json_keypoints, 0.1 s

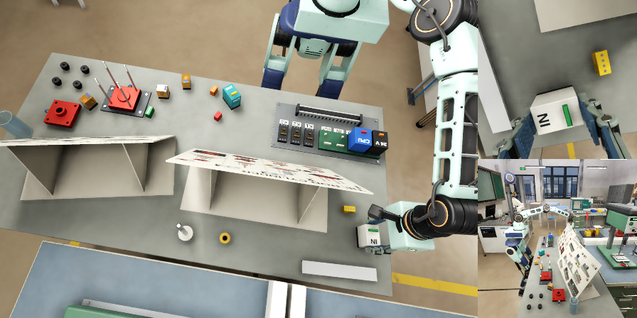R 692 179 50, 0 -1 -100, -100 -8 0, 55. Base. Camera 848 -194 778, -39 -1 -92, -16 98 5
{"arm": {"points": [691.6, 180.1, 170.4, 729.4, 181.6, 50.5, 654.5, 175.4, 50.3]}, "base": [0.0, 0.0, 0.000]}

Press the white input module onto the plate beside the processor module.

{"arm": {"points": [691.5, 180.1, 171.4, 724.6, 181.2, 51.5, 659.3, 175.8, 51.3]}, "base": [-0.1, -0.2, 0.000]}
